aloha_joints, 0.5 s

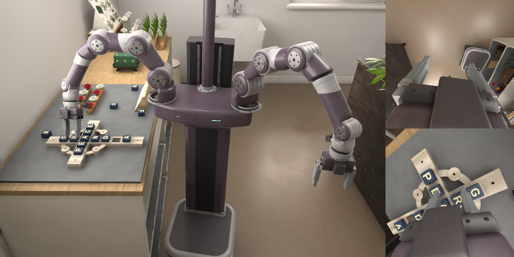R joints 85 30 47 70 40 42 -109, 190 -592 91, 43 6 -90, -13 -98 -12, 50. L joints 43 37 18 80 0 45 -43, 398 503 160, 0 0 -100, 0 -100 0, 94. Torso joints 819. Base. Camera 1301 180 932, -82 -15 -55, -18 98 0
[0.750, 0.644, 0.319, 1.395, 0.000, 0.786, -0.751, 1.00, 1.489, 0.529, 0.815, 1.224, 0.699, 0.730, -1.900, 0.53, 0.819, 0.000, 0.000, 0.000]

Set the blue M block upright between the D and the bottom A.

[0.750, 0.643, 0.319, 1.395, 0.000, 0.785, -0.750, 1.00, 1.468, 0.849, 0.472, 1.019, 0.284, 0.753, -0.744, 0.53, 0.819, 0.000, 0.000, 0.000]
